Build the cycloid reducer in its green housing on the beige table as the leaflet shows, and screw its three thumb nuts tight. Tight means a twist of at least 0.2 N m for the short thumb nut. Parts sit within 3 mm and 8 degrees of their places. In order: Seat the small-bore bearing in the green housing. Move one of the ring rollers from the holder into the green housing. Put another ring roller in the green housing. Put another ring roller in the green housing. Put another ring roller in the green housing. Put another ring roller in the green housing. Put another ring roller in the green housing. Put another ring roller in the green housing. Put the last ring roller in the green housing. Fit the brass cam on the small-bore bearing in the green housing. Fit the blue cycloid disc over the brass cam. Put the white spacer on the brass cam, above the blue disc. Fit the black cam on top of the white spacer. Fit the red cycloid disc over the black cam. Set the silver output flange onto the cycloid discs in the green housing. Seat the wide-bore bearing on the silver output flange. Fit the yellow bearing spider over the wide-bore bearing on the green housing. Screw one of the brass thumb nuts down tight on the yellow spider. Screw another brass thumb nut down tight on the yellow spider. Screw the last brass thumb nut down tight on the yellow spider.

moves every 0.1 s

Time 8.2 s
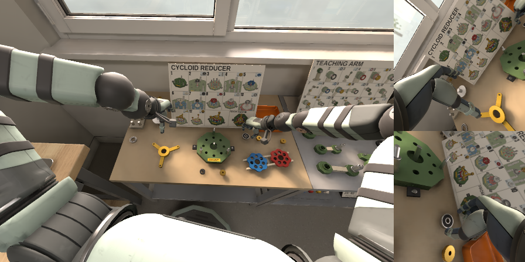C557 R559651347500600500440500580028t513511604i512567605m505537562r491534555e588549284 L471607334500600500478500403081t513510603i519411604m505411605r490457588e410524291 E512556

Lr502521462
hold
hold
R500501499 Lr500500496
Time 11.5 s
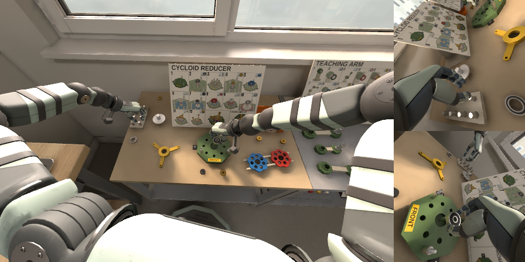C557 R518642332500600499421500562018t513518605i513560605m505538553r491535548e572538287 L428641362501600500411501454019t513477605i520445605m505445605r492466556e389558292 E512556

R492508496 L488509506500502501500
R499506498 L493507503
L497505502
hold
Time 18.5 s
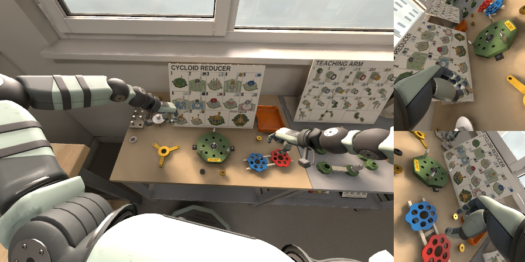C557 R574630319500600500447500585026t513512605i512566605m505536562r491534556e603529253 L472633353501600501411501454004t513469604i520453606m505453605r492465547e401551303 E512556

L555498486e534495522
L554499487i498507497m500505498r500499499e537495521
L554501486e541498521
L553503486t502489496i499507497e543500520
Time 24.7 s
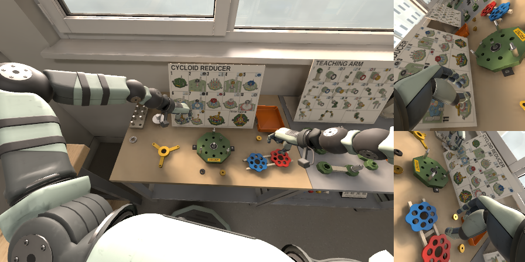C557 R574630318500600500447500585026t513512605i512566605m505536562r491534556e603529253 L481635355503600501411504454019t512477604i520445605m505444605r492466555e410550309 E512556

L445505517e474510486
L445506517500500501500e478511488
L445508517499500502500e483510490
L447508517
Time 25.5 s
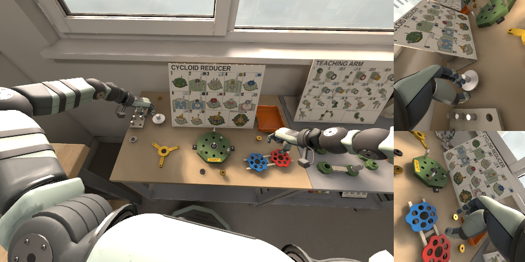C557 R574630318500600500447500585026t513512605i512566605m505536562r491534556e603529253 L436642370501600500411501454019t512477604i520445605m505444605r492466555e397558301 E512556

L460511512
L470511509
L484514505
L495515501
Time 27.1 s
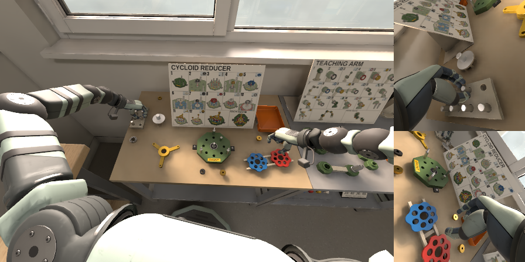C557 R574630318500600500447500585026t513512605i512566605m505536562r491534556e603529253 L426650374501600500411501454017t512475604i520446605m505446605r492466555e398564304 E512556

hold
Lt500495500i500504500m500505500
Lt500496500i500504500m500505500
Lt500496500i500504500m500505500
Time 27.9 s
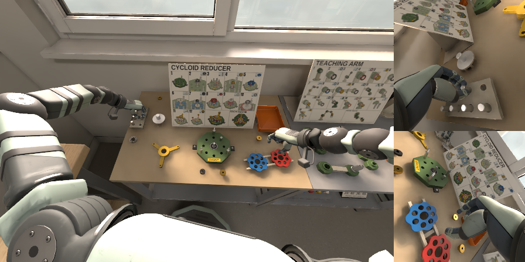C557 R574630318500600500447500585026t513512605i512566605m505536562r491534556e603529253 L426650374501600500411501454005t513470604i520451605m506452605r492466554e398564304 E512556

L501494499t501488496r500500497
L501486498i499505499m500505498
L507479496t501491497i499506498m500505498r500500498
L518478491500501500500i499507498r500500498
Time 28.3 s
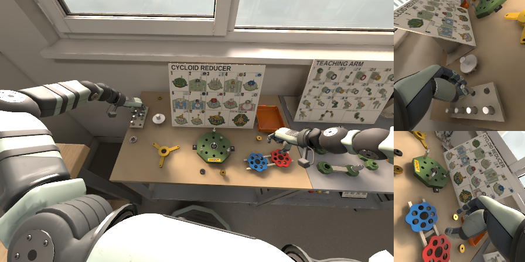C557 R574630318500600500447500585026t513512605i512566605m505536562r491534556e603529253 L428644373501600501411501455004t513468604i520451605m505453605r492466552e397561302 E512556

L532479486e498487495
L542483482500502500500r500500498e499489496
L548485480500502500500
L550487480500502500500r500499498
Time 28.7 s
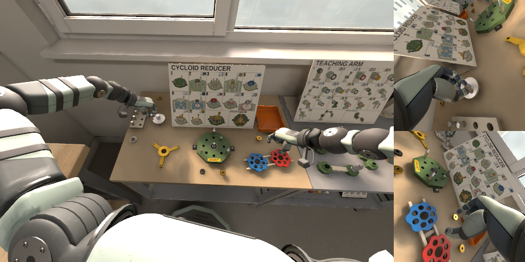C557 R574630318500600500447500585026t513512605i512566605m505536562r491534556e603529253 L445637366501600501410501457003t513468604i520451605m505453605r492466549e396556300 E512556

L550489480500502500500
L550491479500502500500
L551491479500502500500
L551492478m500503499r500499499
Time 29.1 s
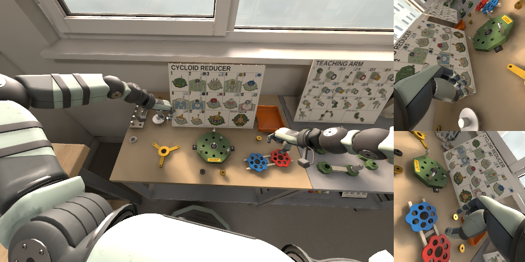C557 R574630318500600500447500585026t513512605i512566605m505536562r491534556e603529253 L466634357500600500409500459003t513468604i520451605m505453605r492465548e401551303 E512556

L551494478500502500500e520495513
L550495479
L550496479500502499500
L550497479500502499500
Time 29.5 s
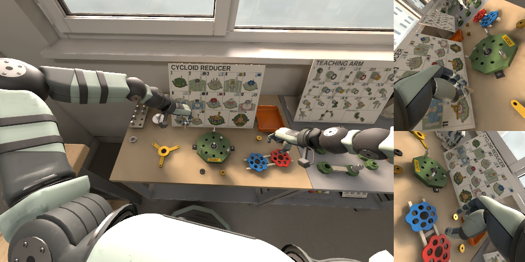C557 R574630318500600500447500585026t513512605i512566605m505536562r491534556e602529253 L488632348500600500408500462003t513468604i520451605m505453605r492464547e411548308 E512556

L550499479500502500500
L550499479500502500500
L550501479500502499500
L550504479500502499500e542502513
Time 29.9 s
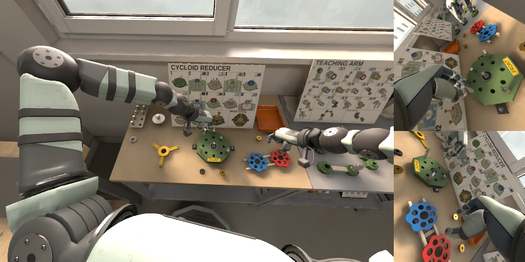C557 R574630318500600500447500585026t513512605i512566605m505536562r491534556e602529253 L509632339501600500407501464003t513468604i520451605m505453605r492464547e426545314 E512556

L548508480500502500500e543507512
L545511481e543510510
L538516484501501500500e538513508
L528519488501501499500
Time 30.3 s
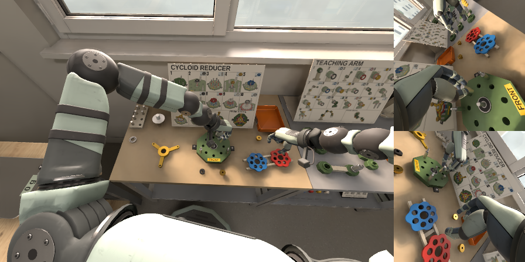C557 R574630318500600500447500585026t513512605i512566605m505536562r491534556e602529253 L527638332500600500406500466003t513468604i520451605m505453605r492464547e444549318 E512556

L516520492
L506516496
L500510499
hold
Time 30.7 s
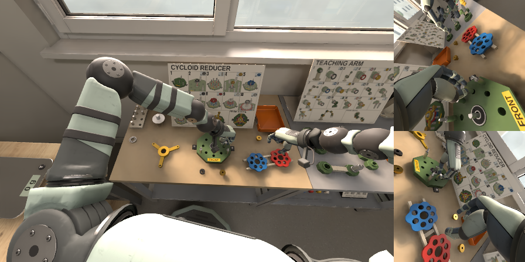C557 R574630318500600500447500585026t513512605i512566605m505536562r491534556e602529253 L530644331501600500406501466003t513468604i520451605m505453605r492464547e449554320 E512556

hold
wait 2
Lt500492497i498507497r500499499
L498499500
hold
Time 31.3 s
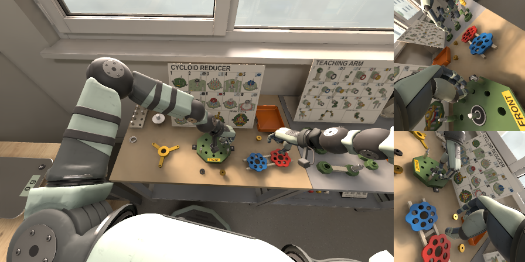C557 R574630318500600500447500585026t513512605i512566605m505536562r491534556e602529253 L530644331501600500406501467004t512469604i520451605m505453605r492464547e449554320 E512556

hold
hold
hold
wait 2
L498501499501500498500
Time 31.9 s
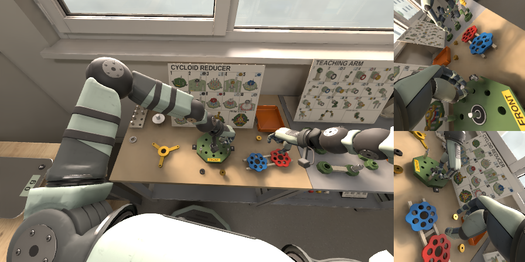C557 R574630318500600500447500585026t513512605i512566605m505536562r491534556e602529253 L530644331501600500406501467004t512469604i520451605m505454605r492463547e449554320 E512556

L496503498504500494500
L496503498505500493500
L497503498503500495500
L499502499
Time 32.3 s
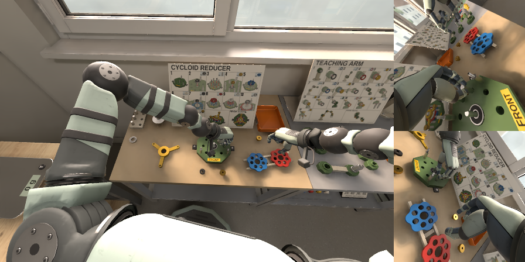C557 R574630318500600500447500585026t513512605i512566605m505536562r491534556e602529253 L529646331509599505406510467004t512469604i520451605m505454605r492463546e445557321 E512556

L500502499
L499502499
L499503499
L499504499
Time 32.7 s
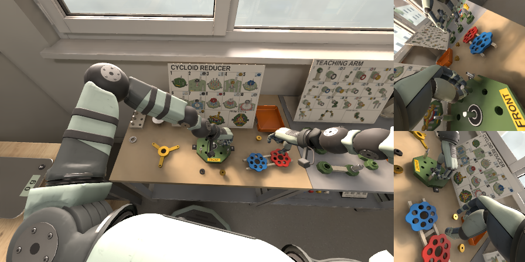C557 R574630318500600500447500585026t513512605i512566605m505536562r491534556e602529253 L529647331509599505406510467004t512469604i520451605m505454605r492463546e445558321 E512556

L499504499
L499503499
hold
hold
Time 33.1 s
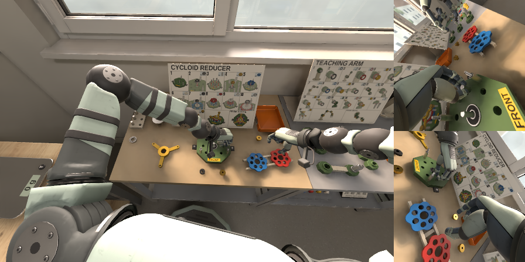C557 R574630318500600500447500585026t513512605i512566605m505536562r491534556e602529253 L529648331509599505406510467004t512469604i520451605m505454605r492463546e445559321 E512556

Lt501493498i499505499
Lt500498500i500502500m500501500
Lt500501500i500500499m500499500
Li500499500
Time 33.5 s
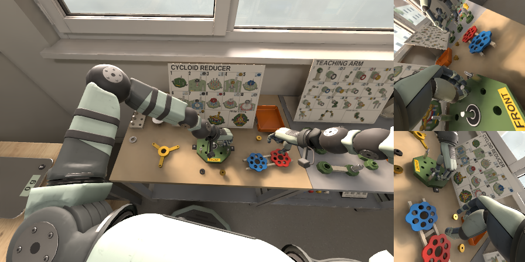C557 R574630318500600500447500585026t513512605i512566605m505536562r491534556e602529253 L529648331509599505406510467006t512470604i520451605m505453605r492463546e445559321 E512556

Lt500501500m500499500
Lt500501500i500499500m500498500
Lt500503500i500497500m500496500
Lt500504500i500495500m500495500
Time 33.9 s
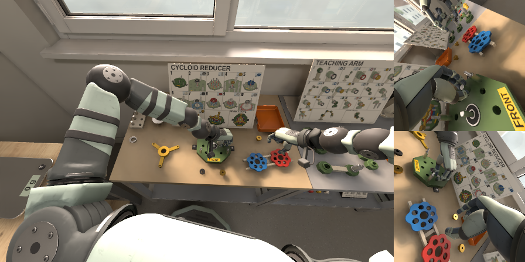C557 R574630318500600500447500585026t513512605i512566605m505536562r491534556e602529253 L529648331509600505406510467010t512472604i520448605m505450605r492463546e445559321 E512556

Li500496500
Lt500503500i500498500m500496500r500501504
Lt501502500r500503505
Lr500502506
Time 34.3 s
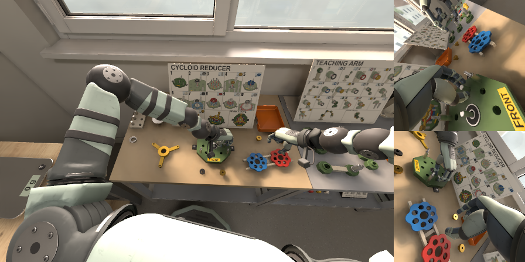C557 R574630318500600500447500585026t513512605i512566605m505536562r491534556e602529253 L529648331509600505406510467018t512475604i520445605m505445605r492466550e445559321 E512556

L499498500r500501505
L499491500r500500504
L497484501
L487482505t500501500
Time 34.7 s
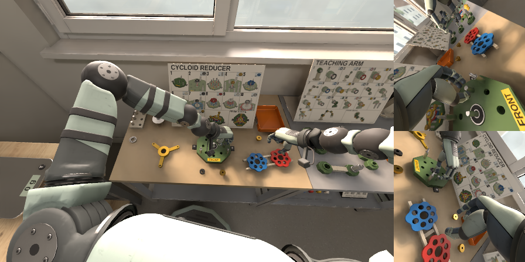C557 R574630318500600500447500585026t513512605i512566605m505536562r491534556e602529253 L528644331509599505406510467018t513476604i520445605m505445605r492466555e445556320 E512556

L474483511500499501500
L461487518499498501500e465492494
L453491522499497501500e458495492
L450494523499497501500e458498490
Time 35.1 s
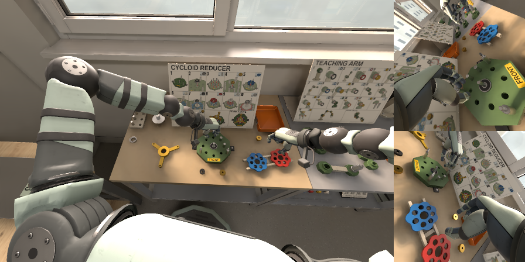C557 R574630318500600500447500585026t513512605i512566605m505536562r491534556e602529253 L512640339507600505407509464019t512477604i520445605m505445605r492466555e431552318 E512556

L450495523499497501500e463500489
L450496524499497501500e464499487
L450498523499497501500e468501487
L450499524499496502500e472502487
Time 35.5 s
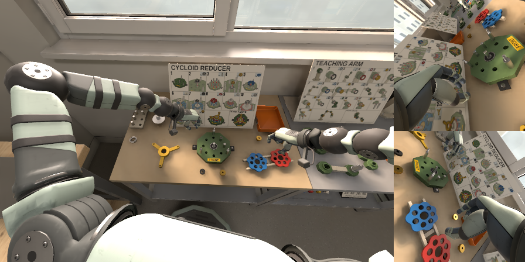C557 R574630318500600500447500585026t513512605i512566605m505536562r491534556e602529253 L491639350506600503409507460019t512477604i520445605m505445605r492466555e415552312 E512556

L450499524499496502500
L451499523500497501500
L451500523500497501500
L450501524499497501500
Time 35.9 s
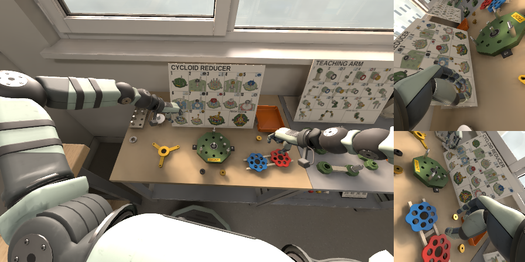C557 R574630318500600500447500585026t513512605i512566605m505536562r491534556e603529253 L470639360504600503411505455019t512477604i520445605m505445605r492466555e405553307 E512556

L451501524499497502500
L450502524499497502500
L452502523499497501500
L451503523499497501500
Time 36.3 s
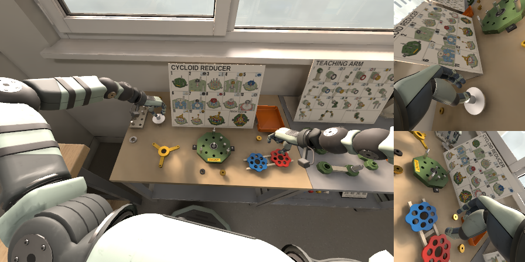C557 R574630318500600500447500585026t513512605i512566605m505536562r491534556e603529253 L449640371502600501413503451019t512477604i520445605m505445605r492466555e401555304 E512556

L451504523500497501500e498512502
L454506522500497501500e501515505
L457508520499497501500e504517507
L465510516500498502500
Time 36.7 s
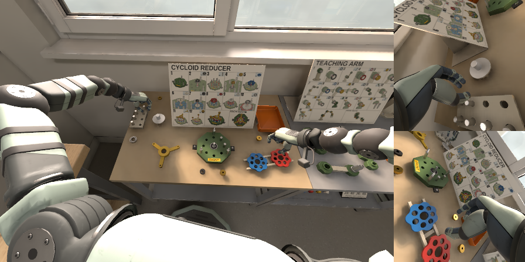C557 R574630318500600500447500585026t513512605i512566605m505536562r491534556e603529253 L430643380501600500415501448019t512477604i520445605m505445605r492466555e401560306 E512556

L476512512500499501500
L487515506
L496516501
L500510499
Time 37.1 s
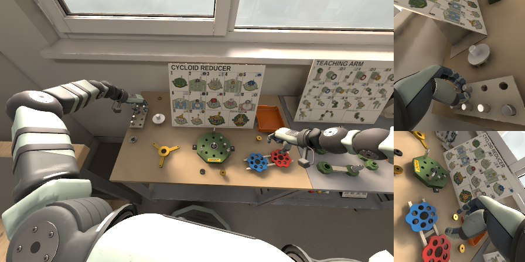C557 R574630318500600500447500585026t513512605i512566605m505536562r491534556e603529253 L426649383500600500415500447019t512477604i520445605m505445605r492466555e403567308 E512556

hold
hold
hold
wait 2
L502499498
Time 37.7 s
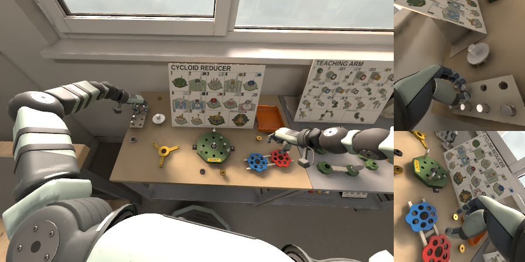C557 R574630318500600500447500585026t513512605i512566605m505536562r491534556e603529253 L426650383500600500415500447019t512477604i520445605m505445605r492466555e403567308 E512556

hold
hold
hold
L500499499t500497500i500503500m500503500
Lt500496500i500504500m500504500
